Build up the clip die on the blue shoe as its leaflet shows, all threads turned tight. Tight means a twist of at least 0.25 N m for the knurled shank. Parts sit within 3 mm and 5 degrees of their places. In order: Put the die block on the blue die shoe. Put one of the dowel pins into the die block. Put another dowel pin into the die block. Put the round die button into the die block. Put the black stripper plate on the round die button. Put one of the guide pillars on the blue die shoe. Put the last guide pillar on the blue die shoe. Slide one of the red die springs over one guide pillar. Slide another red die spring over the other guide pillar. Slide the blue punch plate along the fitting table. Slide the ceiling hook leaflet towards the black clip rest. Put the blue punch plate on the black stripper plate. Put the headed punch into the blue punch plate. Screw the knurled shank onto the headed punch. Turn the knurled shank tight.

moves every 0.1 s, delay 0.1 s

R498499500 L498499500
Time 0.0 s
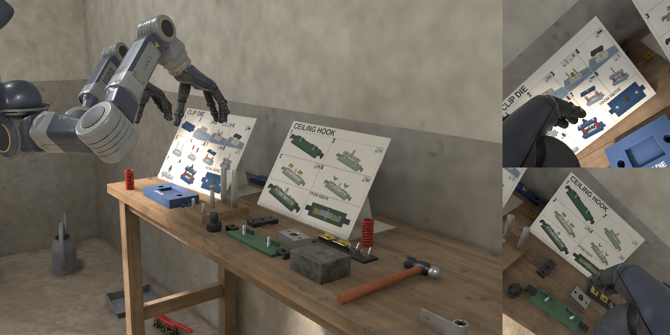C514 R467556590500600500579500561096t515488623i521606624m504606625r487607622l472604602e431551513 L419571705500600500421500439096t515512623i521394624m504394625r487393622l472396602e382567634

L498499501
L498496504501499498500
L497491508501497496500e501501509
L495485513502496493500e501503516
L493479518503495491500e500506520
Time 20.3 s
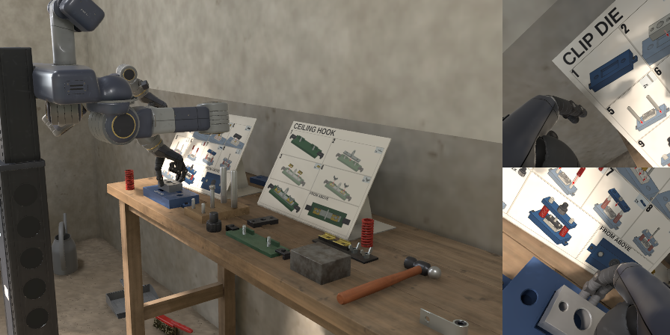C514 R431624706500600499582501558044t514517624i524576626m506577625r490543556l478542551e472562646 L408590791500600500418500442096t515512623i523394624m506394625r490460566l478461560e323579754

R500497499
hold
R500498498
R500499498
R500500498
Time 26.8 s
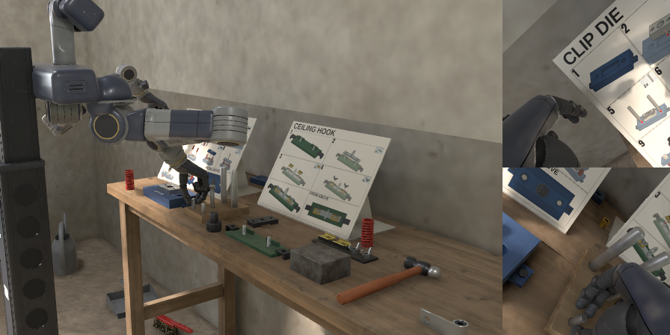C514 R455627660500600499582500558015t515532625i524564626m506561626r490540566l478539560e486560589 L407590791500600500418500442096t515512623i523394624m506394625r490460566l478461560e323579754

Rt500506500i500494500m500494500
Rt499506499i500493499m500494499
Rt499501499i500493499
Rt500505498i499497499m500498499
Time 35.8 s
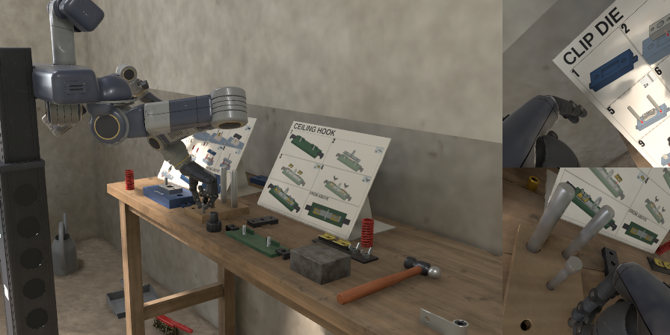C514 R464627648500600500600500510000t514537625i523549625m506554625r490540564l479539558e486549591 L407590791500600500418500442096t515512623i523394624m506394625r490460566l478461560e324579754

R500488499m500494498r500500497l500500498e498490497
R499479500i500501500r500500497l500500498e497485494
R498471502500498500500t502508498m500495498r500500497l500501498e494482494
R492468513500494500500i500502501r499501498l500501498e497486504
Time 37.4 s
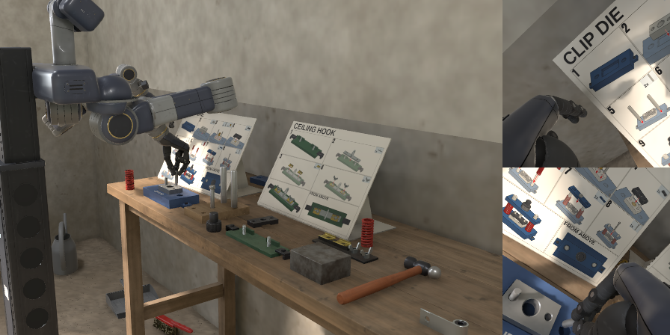C514 R437613696500600499583500555000t515538625i523548625m507554626r490543557l478542552e477546637 L407590791500600500418500442096t515512623i523394624m506394625r490460566l478461560e323579754

Rt501509497i500501500m499494497
Rt501508497
Rr500499501l501500501
hold
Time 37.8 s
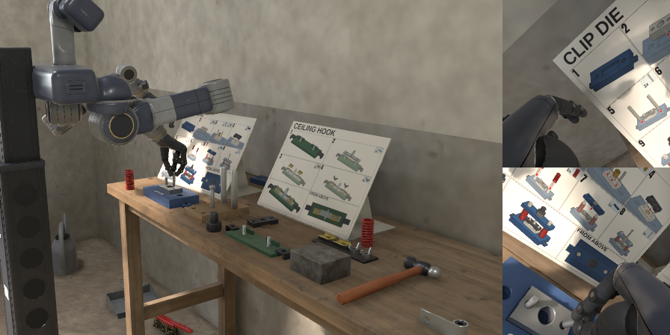C514 R435614700500600500582500558000t515538625i523548625m506554626r490543556l478542551e475546640 L407590791500600500418500442096t515512623i523394624m506394625r490460566l478461560e324579754

R499501498502500497500l501499501
R498502497503500493500
R497503497
R498504498501500498500
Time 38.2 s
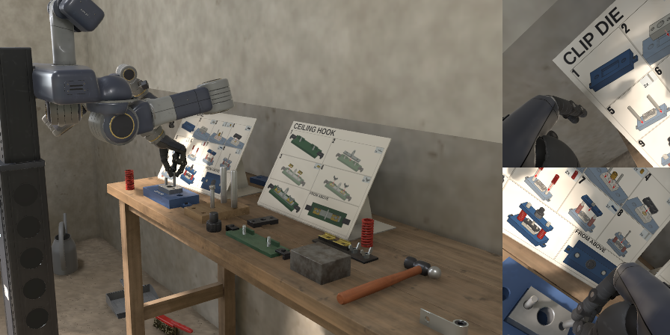C514 R435615699505600502582495558000t515538624i523548625m506554626r490542557l479541552e474546642 L407590791500600500418500442096t515512623i523394624m506394625r490460566l478461560e323579754

R500505498
R500506499
R500508499
R500509498
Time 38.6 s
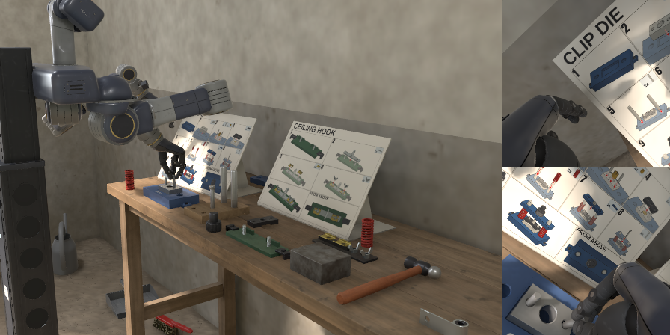C514 R435617699507600503581493558000t515538624i523548625m506554626r490542557l479541552e473548643 L407590791500600500418500442096t515512623i523394624m506394625r490460566l478461560e324579754

R500509498
R500509499
R500509498
R500507498t501510497m500493496e500501501
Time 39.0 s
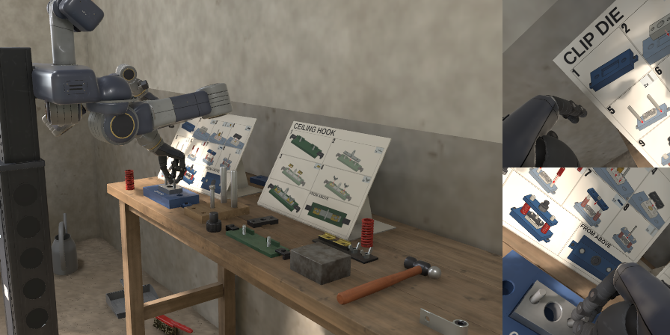C514 R435621699507600503581493557000t515538624i523548625m506554625r490542557l479541552e473550644 L407590791500600500418500442096t515512623i523394624m506394625r490460566l478461560e323579754

Rl500501500
Rm500493497r499501499l500501499
hold
Rt500510497
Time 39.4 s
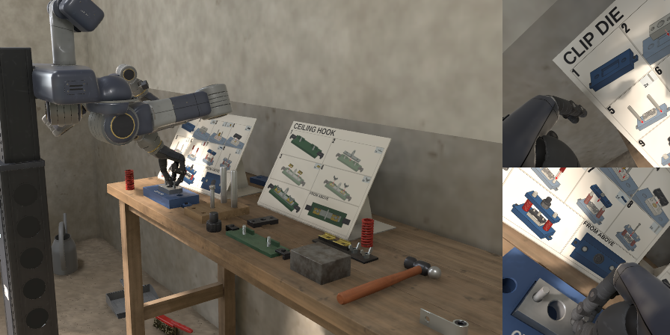C514 R435623699507600503581493558000t515538624i524549625m506554625r490543557l478542552e473551644 L407590791500600500418500442096t515512623i523394624m506394625r490460566l478461560e324579754

Rt500507498m500495497 L502499496t500496501i500507501m500504500
Rt500502499m500498499 L511498487t500488501i500515501m500512500
R500500497t500499500m500501500 L521498475500501500500t500489501i501514500m500512500
R500499497t500498500i500503501m500502500 L528497466t500488500i501511500m500512500e517495507
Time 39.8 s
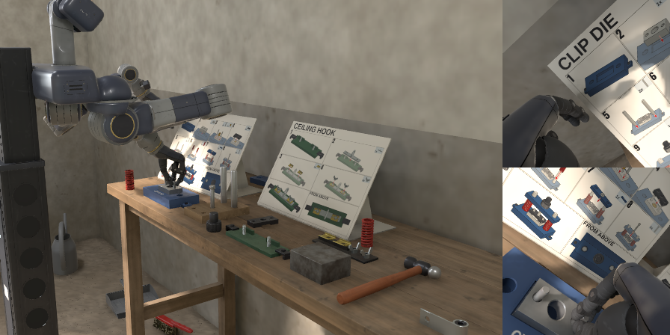C514 R435623699507600503581493557000t515537624i524549625m506555626r490543557l478542551e473551644 L411590787500600500418500442084t515504624i523407626m506402625r490460566l478461560e325579754

Rt500497500i500504501m500503500 L532497461500501500500t500488500i500512500m500512500e522491509
R500498498t500496500m500504500 L534497460500501500500t500487500i500513500m500512500e526493509
R501495498t500489500i500520500m500511499r501498503l501498502 L534497460500501500500t500488500i500511500m500512500e530492509
R502483497t500493500i501521499m500511499r500499503l501497503 L534497460500502500500t500490500i500505500m500510500e532491508
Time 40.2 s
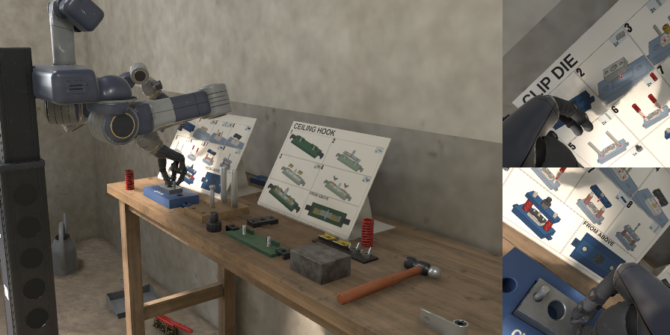C514 R434622699507600503581493558007t515533624i523551626m506560626r490543557l478542552e473550644 L425589771500600500417500444054t515489624i524422625m506418625r490460566l478461560e334576758

R503470495i500518497m500506500r500498506l500499505 L534497460t500497500i500503500m500505500e534491507
R510464489i500504499m500500501l500500504 L534497460500501500500t500497500i500501500m500503500e537490505
R520464482500500501500i500497501m500498500r500500503l500499503 L534497461500502500500t500499500i500502500e541490502
R529472475r500500502l501499502 L534497460t500490498i499505499m500506498r500500498l501500498e541490500
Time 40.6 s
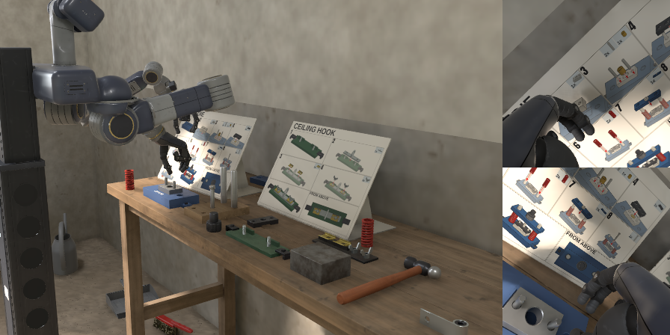C514 R438610696507600503582493557026t515527624i524570625m506567626r490540563l478539557e475544639 L441588754500600500416499446041t515482624i524426625m506425625r490460566l478461560e349572761

R534482469r500500502 L534497460500501500500t500497500i500501500m500502500r500500499l501500500e543490497
R536488467499500501500r500500502l500500501 L534497460500502500500t500501500i500498500m500499500r500500501e545490493
R536491467 L533497460r500500501l500500501e544490490
R536492467r500500501l500501501e508508435 L533497461500501499500e542490486
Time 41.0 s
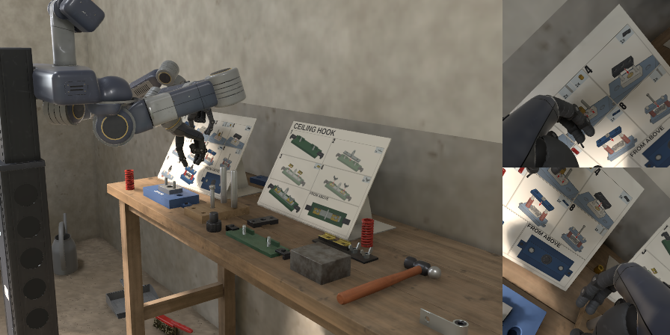C514 R454602683505600502582495558024t515527624i524567626m506566625r490541565l479538559e483538615 L456587737499600500415499448037t515479624i524427625m506427625r490460566l479461560e369567760

R536492467500500501500e505522434 L533497461500502499500e542491484
R537492467e500533435 L533497461e543491481
R538492467 L533498461500502500500e540491478
R537493467499500500500 L533498461e539491475
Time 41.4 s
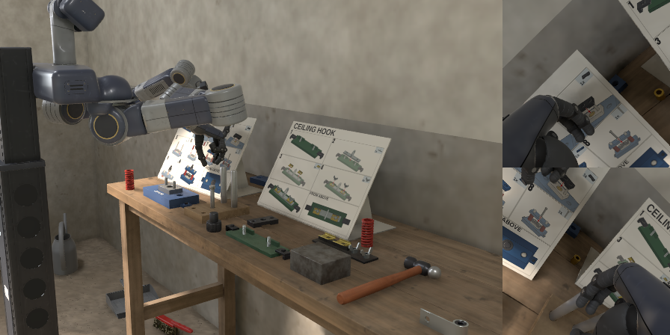C514 R470599669504600502582496558024t515527624i524566626m506566625r490541566l479539560e485546586 L471586720499600500414499450039t515480624i524426625m506426625r490460566l479461560e388562753

R536492467499500501500 L533497462500501499500e538492472
R536492468 L534496463500502499500
R536492468 L536496466
R536492468 L540495476500502499500
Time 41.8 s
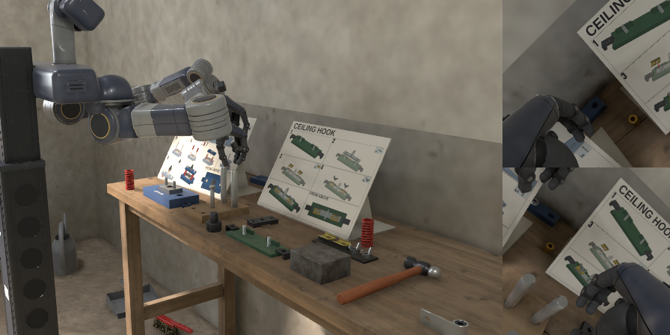C514 R487595654503600501582497558024t515527624i524566626m506566625r490541566l479539560e476550562 L487585703499600500412499452039t515480624i524426625m506426625r490460566l479461560e405558740

R536492468499500501500 L543494488
R536491468 L542499505500501499500e516492474
R535491469e484504484 L536509517500501499500
R535491469500500500500e487504488 L525525519500502499500
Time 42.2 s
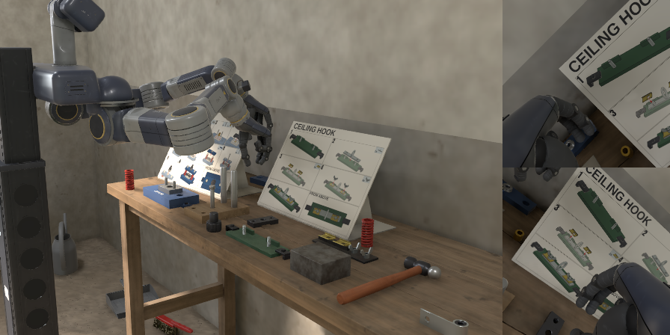C514 R506591638501600501582499558024t515527624i524566626m506566625r490541566l479539560e464556547 L508585701499600499411499454039t515480624i524426625m506426625r490460566l479461560e417555724

R536492469e490504491 L515541514
R536493468499500501500 L508550509500501499500
R535493468 L504551505
R529498473 L502551504500501499500
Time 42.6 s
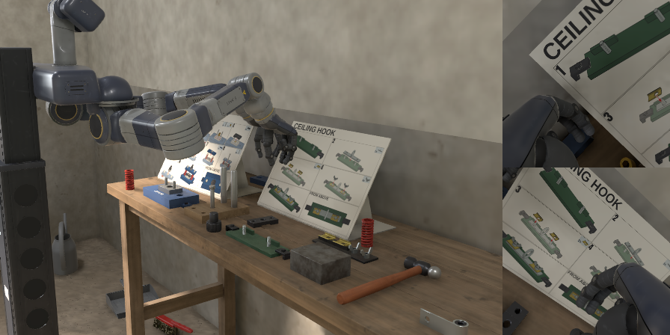C514 R521589626500600500582500558024t515527624i524566626m506566625r490541566l479539560e461557544 L513603705499600500410499456039t515480624i524426625m506426625r490460566l479461560e417562723

R521502480 L500550503
R511502489 L499544502500501499500e498521498
L499535501e499514497
L498519501
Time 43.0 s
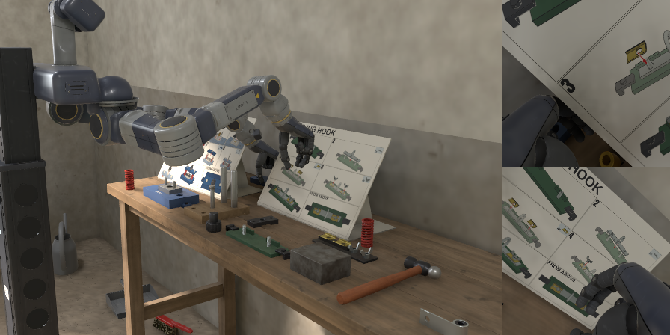C514 R529589618500600500582500558024t515527624i524566626m506566625r490541566l479539560e461560544 L514624706499600500410499457039t515480624i524426625m506426625r490460566l479461560e416573723

hold
L498499500
hold
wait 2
R498498502
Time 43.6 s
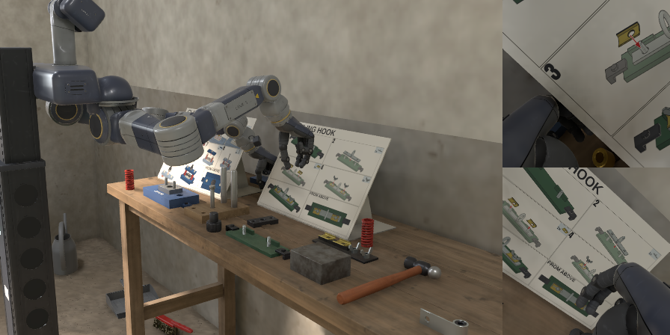C514 R529589618500600500582500558024t515527624i524566626m506566625r490541566l479539560e461560544 L514627706500600500410500457039t515480624i524426625m506426625r490460566l479461560e416575723

L499498501
hold
R498499501 L498499500
hold
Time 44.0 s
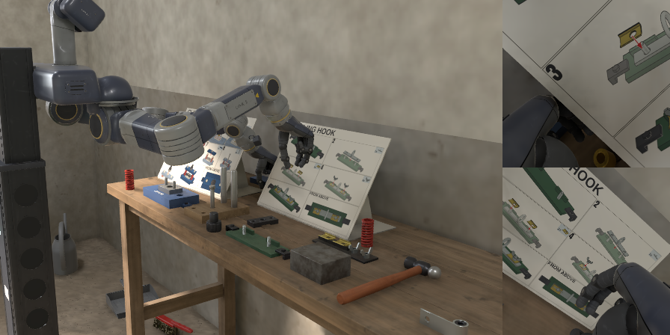C514 R529589619500600500582500558024t515527624i524566626m506566625r490541566l479539560e461560544 L514627706500600500410500457039t515480624i524426625m506426625r490460566l479461560e416575723

hold
L497507500
L495514499
L496513500
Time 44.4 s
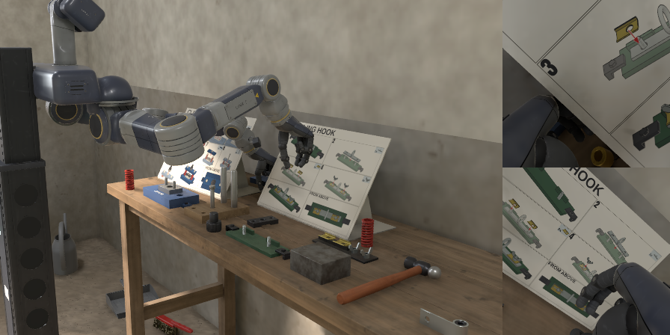C514 R529589619500600500582500558024t515527624i524566626m506566625r490541566l479539560e461560544 L514629706500600500410500457039t515480624i524426625m506426625r490460566l479461560e415576723

L498509500
L499504500
hold
L498499500
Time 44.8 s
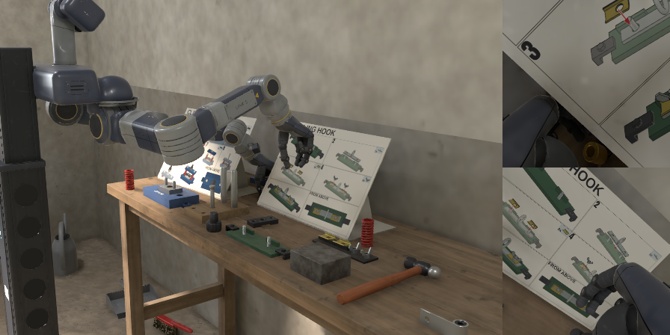C514 R529589619500600500582500558024t515527624i524566626m506566625r490541566l479539560e461560544 L513633705500600500410500457039t515480624i524426625m506426625r490460566l479461560e415579723

hold
Lt500496500i500504500m500503500
Lt500495500m500504500
Li500504500m500504500
Lt500496500i500504500m500504500
Lt500497500i500504500m500504500
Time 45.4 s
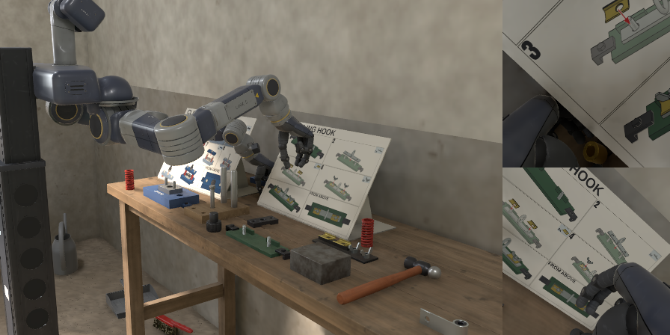C514 R529589619500600500582500558024t515527624i524566626m506566625r490541566l479539560e461560544 L513633706500600500410500457031t515476624i524430625m506430625r490460566l479461560e415579723

Lt500497500i500504500m501504500
Lt500497500i500504500m501504500
Lt500497500i500504500m500504500
Lt500496500i500504500m500504500
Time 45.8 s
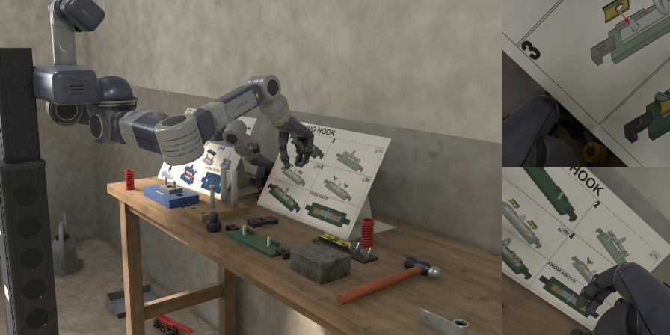C514 R529589619500600500582500558024t515527624i524566626m506566625r490541566l479539560e461560544 L513633706500600500410500457021t515472624i524436625m507436625r490460566l479461560e415579723

Lt500499500i500500501m500504500
Li500501500m499500500
Lt500494499i499504499m500502499r500500499l500500499
Lt501489497i499505498m500504498r500500497l500500497
Lt500491498m500503499l501500497
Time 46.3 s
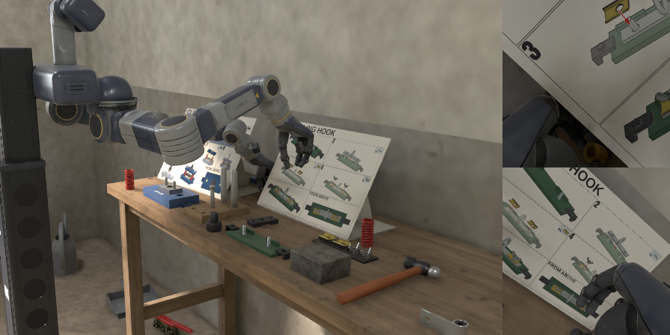C514 R529589619500600500582500558024t515527624i524566626m506566625r490541566l479539560e461560544 L513633706500600500410500457019t515471624i524437626m506437625r490460566l479461560e415579723

Lt501491497m500504498r500500497l501499497
L498494500r500500497l501499497
L498486500r500500497
R498499500 L498475500t500491498i499505499r500500497l500500498
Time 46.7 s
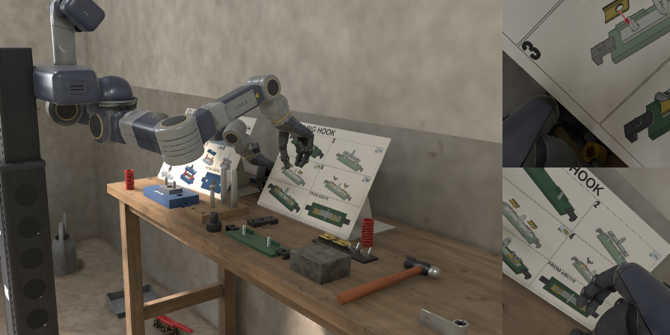C514 R529589619500600500582500558024t515527624i524566626m506566625r490541566l479539560e461560544 L513632705500600500410500457017t515470624i524437625m506438625r490460562l479460556e415578723

L495466499r500500497l500500498
L489458497t500490498l500500498e499480509
L481454494t501489497i499506498m499505498r499499498l500499498e496480513
L470462490t501487497m499506498e491487517
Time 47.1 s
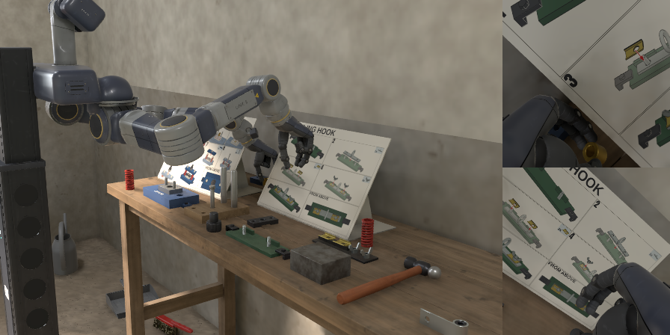C514 R529589619500600500582500558024t515527624i524566626m506566625r490541566l479539560e461560544 L511618705500600500410500457017t515470624i523437626m507438625r491460558l479460553e414572726

L460473487e487493520
L453486485t501488496r500499499l500499499e484498521
L450496484
L448501485
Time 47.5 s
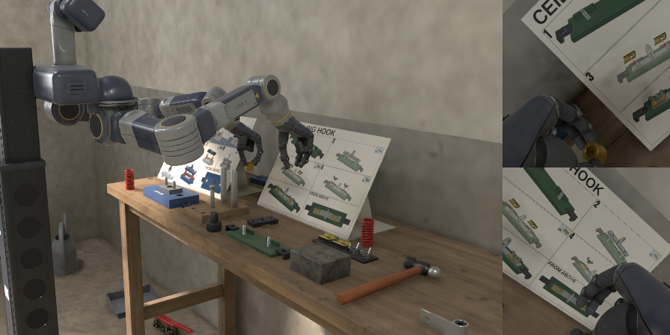C514 R528589619500600500582500558024t515527624i524566626m506566625r490541566l479539560e461560544 L495606699501600500410501457017t515469624i523437625m506438625r490459557l478459551e408569735

L447502488i499507498r500498499e482507517
L447503494e480507517
L447503501e476507519
L447502507e472507520
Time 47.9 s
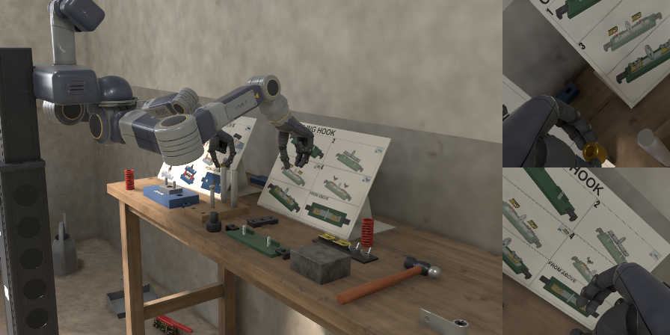C514 R529589619500600500582500558024t515527624i524566626m506566625r490541566l479539560e461560544 L473606694501600500410501457016t515469624i523438625m506438625r490457556l478458551e400572743

Re500496500 L447502512e466508522
L448502516e462508520
L449504518e458510518
L451510517e454512516
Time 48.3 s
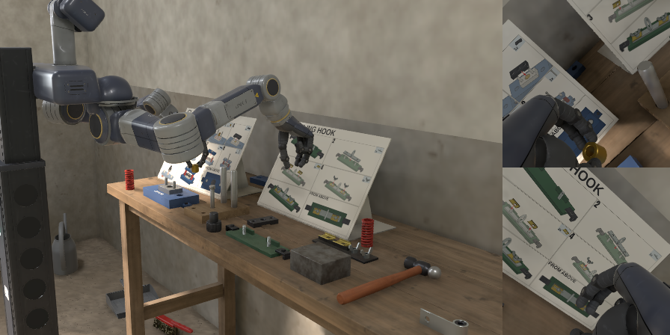C514 R528589619500600500582500558024t515527624i524566626m506566625r490541566l479539560e461559544 L448607700501600500410501457016t515469624i523438625m506438625r490457556l478458551e380576754

L455518516e451514512
L468525511e458516506
L482527506e471516500
L492518502e485509499
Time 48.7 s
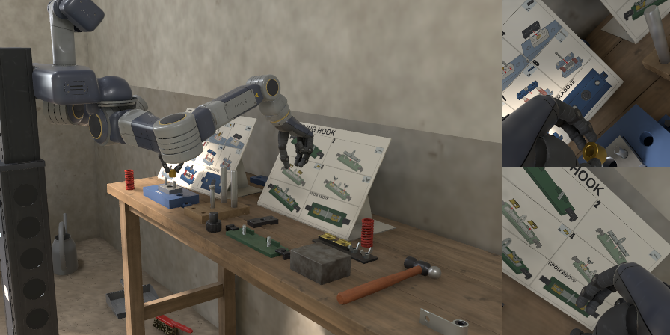C514 R528589619500600500582500558024t515527624i524566626m506566625r490541566l479539560e461559544 L432615705501600500410500457016t515469624i523438625m506438625r490457556l478458551e364581758

hold
hold
hold
L499500500
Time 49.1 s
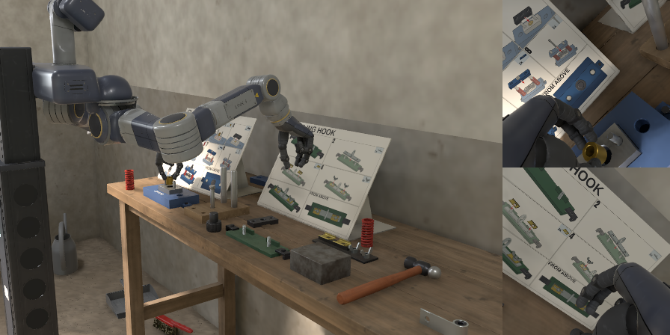C514 R529589619500600500582500558024t515527624i524566626m506566625r490541566l479539560e461559544 L430619706500600500410500457016t515469624i523438625m506438625r490457556l478458551e361584757

L500502500
L500503500
L499504500
L499506500
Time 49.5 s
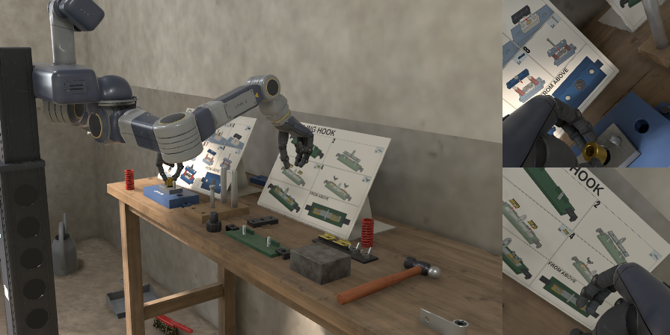C514 R528589619500600500582500558024t515527624i524566626m506566625r490541566l479539560e461559544 L431620706500600500410500457016t515469624i523438625m506438625r490457556l478458551e361584757

L499506500
L499506500
L499506500
L499504500
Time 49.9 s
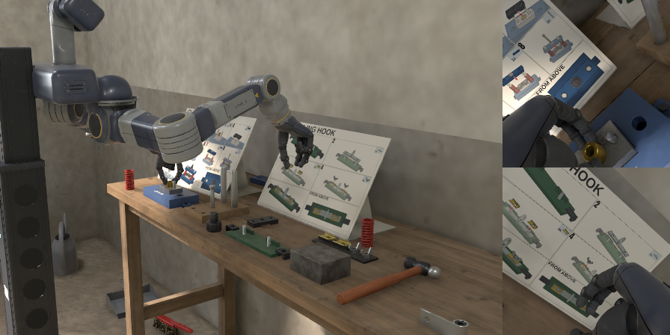C514 R528589619500600500582500558024t515527624i524566626m506566625r490541566l479539560e461559544 L431623706500600500410500457016t515469624i523438625m506438625r490457556l478458551e360586757

L498503500
L498502500
hold
hold
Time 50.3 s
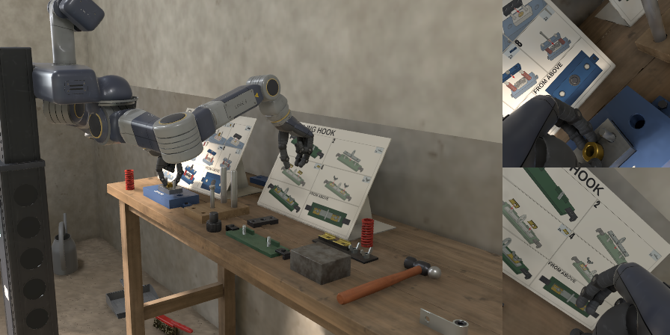C514 R529589619500600500582500558024t515527624i524566626m506566625r490541566l479539560e461559544 L431625706500600500410500457016t515469624i523438625m506438625r490457556l478458551e359586757

Lt500491498i499504499m500505498
Lt500497499i500502499m500502499
L499500500t500501500i500499500m500499500
Lt500502500i500498500m500498500
Lt500503500i500497500m500497500
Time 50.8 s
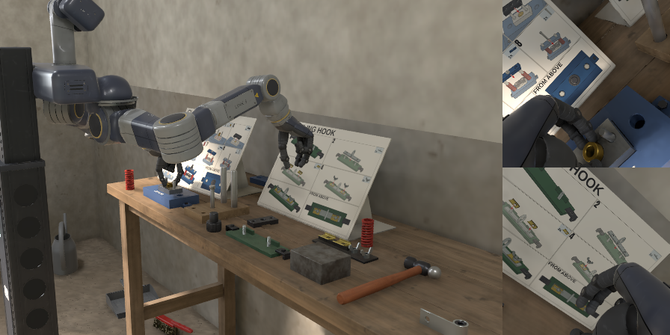C514 R528589619500600500582500558024t515527624i524566626m506566625r490541566l479539560e461559544 L431625706500600500410500457020t515472624i524436625m506436625r490457556l478458551e359587757

Lt500504500i500496500m500496500
Lt500505500i500493500m500493500r500502504l500502504
Lr500501504l500501503
Li500497500r500502507l501502506
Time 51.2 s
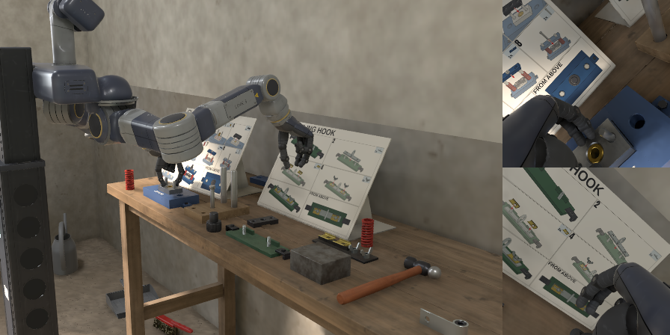C514 R528589619500600500582500558024t515527624i524566626m506566625r490541566l479539560e461559544 L431625706500600500410500457030t515476624i524430625m506431625r490458558l478460553e359587757

Lm501499500
Lr500500503l500500503
Lr500500502l500500502
Lr500500502l500500502
hold
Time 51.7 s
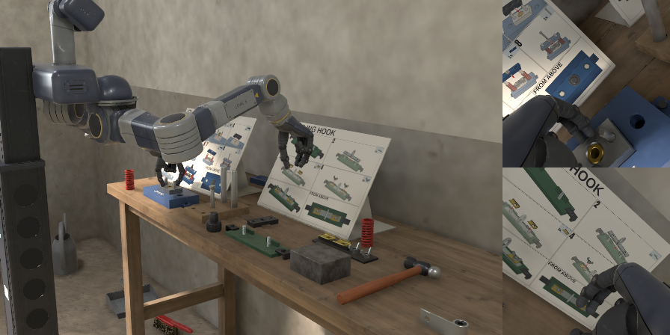C514 R528589619500600500582500558024t515527624i524566626m506566625r490541566l479539560e461559544 L431625706500600500410500457033t515477624i524429625m507429625r490459565l479461559e359587757

Lr500500501
R498500501t500496500i500504500m500504500 L498497501t500502500i500499500m500499500
R495507504500495500500t500488500i500512500m500513500 L497484503
R491514508500490500500t500486500i500514500m500515500 L494470508501499500500e500485506
R489516510500487500500 L488466518501498500500e486481508
